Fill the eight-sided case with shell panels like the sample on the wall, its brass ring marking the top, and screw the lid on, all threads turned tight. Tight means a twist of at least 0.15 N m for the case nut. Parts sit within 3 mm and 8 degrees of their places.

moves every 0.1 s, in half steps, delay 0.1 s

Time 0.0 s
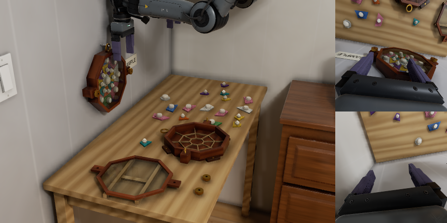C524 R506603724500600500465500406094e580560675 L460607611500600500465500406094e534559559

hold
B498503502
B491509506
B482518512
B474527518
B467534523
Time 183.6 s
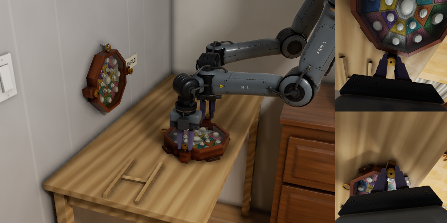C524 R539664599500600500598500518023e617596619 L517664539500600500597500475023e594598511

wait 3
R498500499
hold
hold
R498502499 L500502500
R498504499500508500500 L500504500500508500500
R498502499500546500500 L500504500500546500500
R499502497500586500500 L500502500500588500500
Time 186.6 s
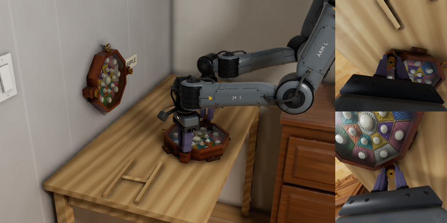C524 R539665599500600500425500567023e623598602 L516665539500600500470500595023e587597497

R498502499500560500500 L500502500500564500500
R499502497500522500500 L500502500500522500500
L500502500500504500500
hold
R500500500 L500500500
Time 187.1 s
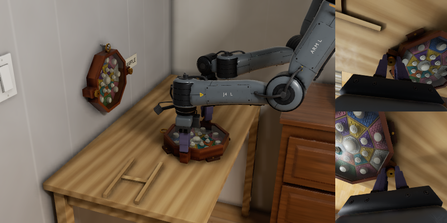C524 R539665599500600500465500594023e622597601 L516665539500600500519500598023e581595494

hold
hold
hold
R500500500500500500510 L500500500500500500510
hold
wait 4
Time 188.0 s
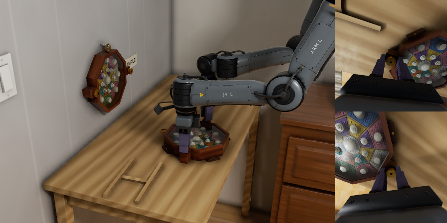C524 R539665599500600500465500594033e622597601 L516665539500600500519500598033e581595494

R500500500500496500500 L500500500500496500500
R500502500500460500500 L500500500500460500500
R501502498500414500500 L500502500500414500500
R503502499500392500500 L502504501500392500500
R500500500500386500500 L503502499500388500500
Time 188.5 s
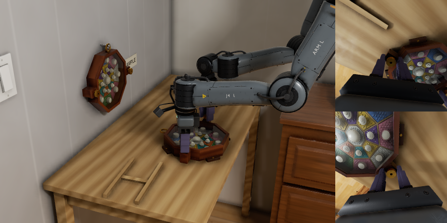C524 R539665599500600500428500569033e625598605 L516665539500600500475500597033e587597497

R498500499500386500500 L501500498500386500500
R500500500500386500500 L501500498500386500500
R503500499498388499500 L502500501499388502500
R502500501498388499500 L501500498497386501500
R500500500497386501500 L500500500500386500500
